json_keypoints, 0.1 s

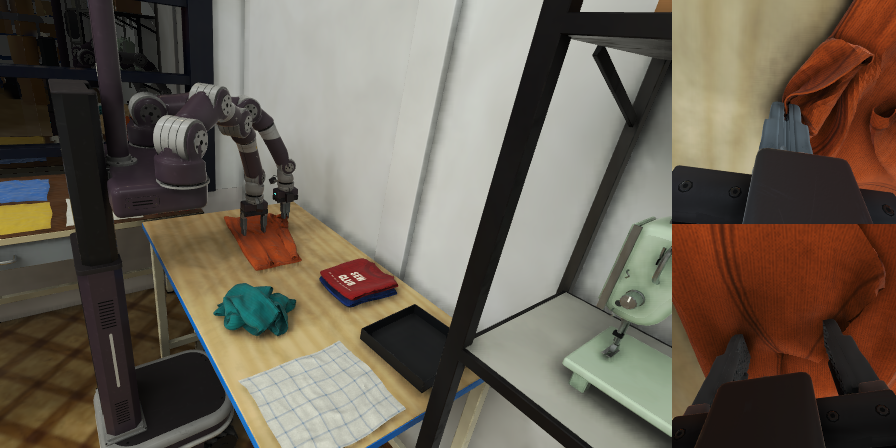R 395 106 17, 0 0 -100, 100 -1 0, 71. L 560 156 35, 5 0 -100, -100 0 -5, 3. Base. Camera -194 -1191 711, 55 72 -41, 82 -56 11
{"right": {"points": [394.4, 106.0, 136.7, 349.3, 105.9, 16.6, 439.9, 105.4, 16.8]}, "left": {"points": [554.3, 155.9, 154.7, 548.4, 156.3, 34.3, 571.1, 156.2, 35.3]}, "base": [0.0, 0.0, 0.000]}

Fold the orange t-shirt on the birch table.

{"right": {"points": [394.3, 105.9, 134.8, 350.6, 105.8, 14.8, 438.1, 105.3, 14.8]}, "left": {"points": [561.1, 156.7, 157.3, 559.5, 156.5, 36.9, 579.5, 156.4, 38.3]}, "base": [-0.1, 0.0, 0.000]}
